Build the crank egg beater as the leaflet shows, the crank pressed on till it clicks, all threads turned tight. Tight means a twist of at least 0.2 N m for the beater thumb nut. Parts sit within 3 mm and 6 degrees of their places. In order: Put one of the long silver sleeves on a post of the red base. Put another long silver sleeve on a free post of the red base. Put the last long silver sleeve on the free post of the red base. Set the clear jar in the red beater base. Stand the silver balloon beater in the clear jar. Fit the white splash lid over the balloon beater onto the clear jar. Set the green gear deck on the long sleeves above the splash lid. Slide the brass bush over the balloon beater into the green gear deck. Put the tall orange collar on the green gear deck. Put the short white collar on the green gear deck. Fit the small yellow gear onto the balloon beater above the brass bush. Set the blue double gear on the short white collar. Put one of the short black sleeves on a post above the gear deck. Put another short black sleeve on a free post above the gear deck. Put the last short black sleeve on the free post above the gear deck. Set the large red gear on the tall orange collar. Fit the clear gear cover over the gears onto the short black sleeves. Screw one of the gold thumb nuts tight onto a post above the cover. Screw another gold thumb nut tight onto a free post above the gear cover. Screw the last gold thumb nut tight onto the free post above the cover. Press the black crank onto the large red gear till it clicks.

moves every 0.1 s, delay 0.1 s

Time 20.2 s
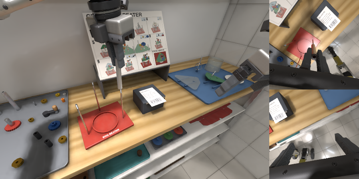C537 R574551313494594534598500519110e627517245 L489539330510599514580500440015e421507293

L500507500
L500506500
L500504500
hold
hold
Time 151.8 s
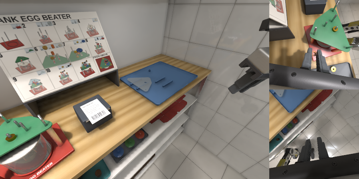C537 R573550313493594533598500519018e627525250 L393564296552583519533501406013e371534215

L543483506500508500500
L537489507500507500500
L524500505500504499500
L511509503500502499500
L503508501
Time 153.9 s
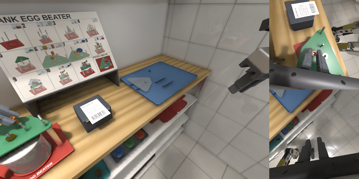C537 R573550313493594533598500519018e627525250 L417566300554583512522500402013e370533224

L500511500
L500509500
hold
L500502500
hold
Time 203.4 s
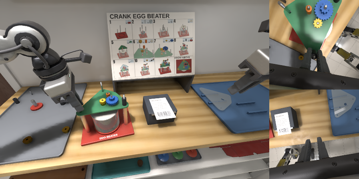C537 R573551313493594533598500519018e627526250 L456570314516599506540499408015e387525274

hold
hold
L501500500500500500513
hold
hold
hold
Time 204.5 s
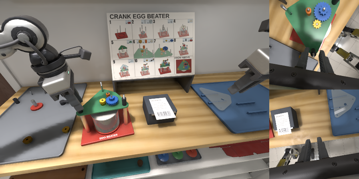C537 R573551313493594533598500519018e627526250 L456565314516598506540499408028e387524274

L485476507501490499500
L473491513502480497500
L463503517503473496500e483503476
L457510520503469496500
L455513521504468497500
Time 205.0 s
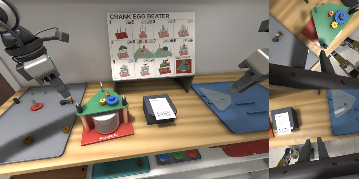C537 R573551313493594533598500519018e627526250 L441558322517597517571500429032e381523265

L454514520504468497500
L454513521505468497500
L453513520505468498500
L453513520505468499500
L453513520505468500500
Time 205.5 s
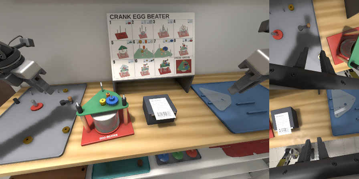C537 R573551313493594533598500519018e627526250 L419565332508595531597499476032e376528256

L452513520506468501500
L452513519506467501500
L452512519506467501500
L452512519505468502500e503499507
L452512519505468503500
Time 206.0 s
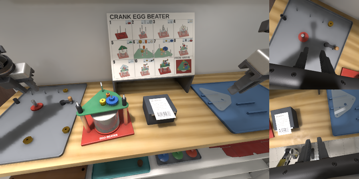C537 R573551313493594533598500519018e627526250 L392572342486591539593499536032e375530254

L452512518505468504500
L452513517504468504500
L452513517503468504500
L453512516503468505500
L454512515503469505500
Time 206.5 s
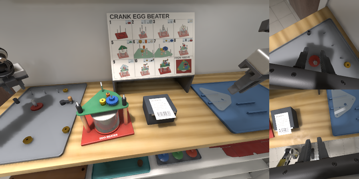C537 R573551313493594533598500519018e627526250 L366579352459587528556500583032e379531263

L460513513502472505500
L467513512501476504500
L478514508501483503500
L490515504
L498512502500499501500
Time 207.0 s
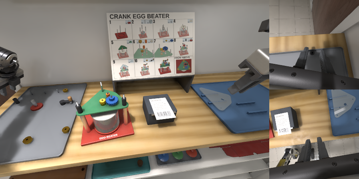C537 R573551313493594533598500519018e627526250 L348586357445583509516500599032e392535281

hold
L501501501
hold
L500500500
L501504500
L500511500
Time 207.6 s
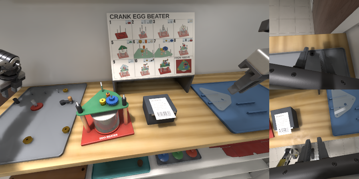C537 R573551313493594533598500519018e627526250 L348589357445583509516500599032e393536282

L499518500
L500521499
L500519499
L499516499
L500511500
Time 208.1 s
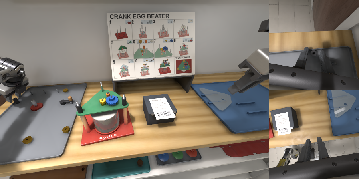C537 R573551313493594533598500519018e627526250 L348598357445583509516500599032e394541283

hold
hold
L500499500500500500468
hold
hold
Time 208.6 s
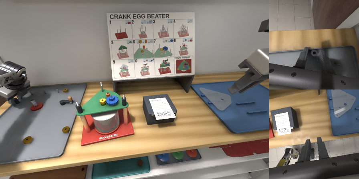C537 R573551313493594533598500519018e627526250 L348600357445583509516500599020e395542283

hold
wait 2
L500491500
L504480500
L517474497500504500500
L531474495500509500500
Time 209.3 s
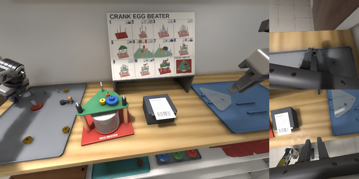C537 R573551313493594533598500519018e627526250 L349596357445583509516500599014e393540282

L542477493500512500500e480484479
L549481493499513500500
L552483492499513500500
L552483492499513499500
L552483492499513499500
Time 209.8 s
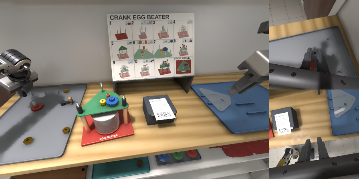C537 R573552313493594533598500519018e627526250 L371585354447582521537500593014e384533272

L552483492499513500500
L552483492500514500500
L553482493500514499500e503489503
L553483492499514499500e506489507
L553483493499514500500
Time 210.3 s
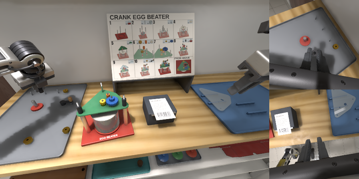C537 R573551313493594533598500519018e627526250 L402573349455583534561500579014e384528272

L553483493500513500500
L553482492500513500500
L552482492499514500500
L552483492499514499500
L552483492500513499500e519488517
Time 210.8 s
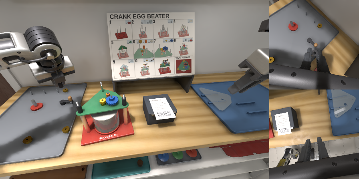C537 R573551313493594533598500519018e627526250 L427565345464583543577501563014e390524278

L553483492500513500500e522486518
L553482492500514500500e524487518
L552483492500514500500e525488517
L549484492500513500500e526489516
L544488493500512499500e524490513
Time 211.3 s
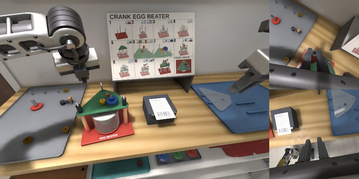C537 R573551313493594533598500519018e627526250 L458554340477583551592500539014e405517289

L530499495500508499500
L514509498
L504510499
hold
hold
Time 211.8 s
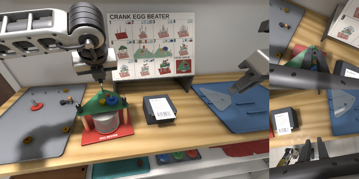C537 R573551313493594533598500519018e627526250 L469555338483583553595500531014e409516291

hold
L497501507
L495503513
L495505514
L496506510
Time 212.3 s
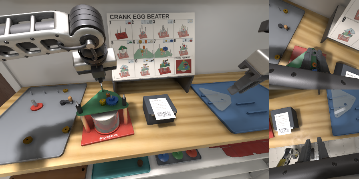C537 R573551313493594533598500519018e627526250 L468556341483583553595500531014e409517291

L498506506
L499505502
L500505500
L500505500
L500505500
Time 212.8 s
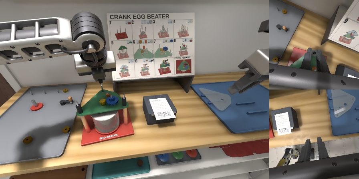C537 R573551313493594533598500519018e627526250 L467559343483583553595500531014e408519292

hold
hold
hold
L500508500
L500516500
L500519500
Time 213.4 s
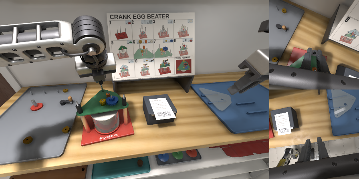C537 R573551313493594533598500519018e627526250 L467561343483583553595500531014e408520292

L501518499
L501514500
L500510500
L500505500
hold
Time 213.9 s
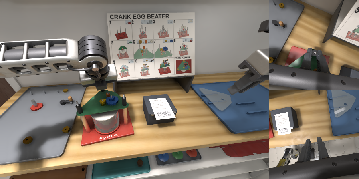C537 R573551313493594533598500519018e627526250 L467570343483583553595500531014e408524292

hold
hold
L500500500500500500513
hold
hold
hold
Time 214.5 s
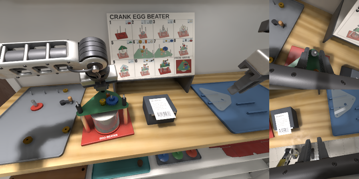C537 R573551313493594533598500519018e627526250 L467570343483583553595500531027e408525292

L500495500
L500485500
L498473500500501500504
L495462501
L483469502498501500500
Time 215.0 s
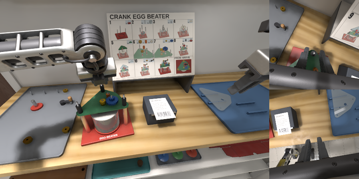C537 R573551313493594533598500519018e627526250 L467562343483583553595500530031e408522292

L466490503495504499500
L452508504493506498500
L448516504493506498500e464511472
L450517504493506498500
L450516504493506499500
